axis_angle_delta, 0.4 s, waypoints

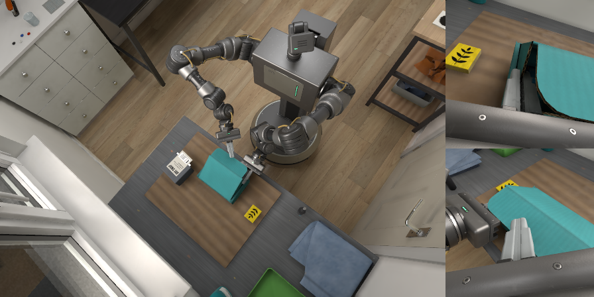R 560 -11 190, 62 59 -51, 75 -63 19, 0. L 622 90 106, 93 -3 -36, -2 -100 3, 2. Base. Camera 792 333 1478, -17 -29 -94, -58 80 -14

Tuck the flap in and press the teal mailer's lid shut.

right position: 0.6 3.4 -2.1; rotation: -0.70 0.04 0.71 2.9; gripper: 0.0
left position: 0.0 0.0 -0.3; rotation: -0.12 0.98 0.14 1.1; gripper: 0.3
base: 0.0 0.0 0.0
